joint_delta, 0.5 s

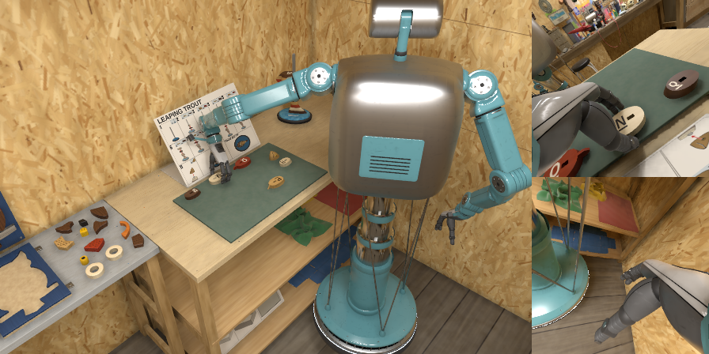R joints -31 28 -17 79 43 -19 -23, 100 -282 637, -28 4 -96, 91 34 -25, 96, tips 15 -12 123, 21 106 124, 4 106 125. L joints -35 67 11 58 87 -96 -162, 38 643 876, -19 13 -97, 58 81 -1, 60, tips 15 -10 125, 21 -84 125, 4 -84 125. Torso joints 421. Base. Camera -1300 96 1950, 77 20 -61, 21 -98 -5

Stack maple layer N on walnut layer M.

R499499501501498499501500t500500500 L494500504503499504501490t500495500i500506500m500505501 B500500500
